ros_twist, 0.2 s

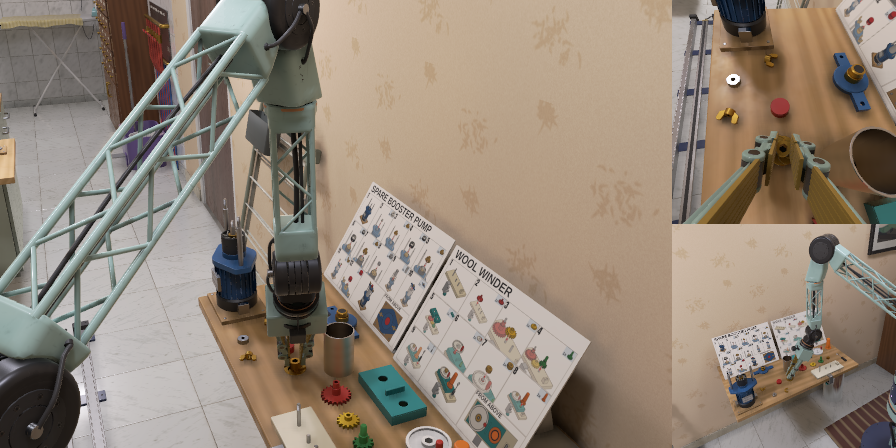R 750 -63 40, 44 21 -87, 43 -90 0, 20. Base. Camera -425 -557 913, 87 29 -40, 32 -95 0

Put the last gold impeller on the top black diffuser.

twist: {linear: {x: 0.008, y: 0.004, z: 0.025}, angular: {x: 0.00, y: 0.00, z: 0.02}}
gripper: {position: 0.013}
cmd_vel: {linear: {x: 0.000, y: 0.000}, angular: {z: 0.00}}
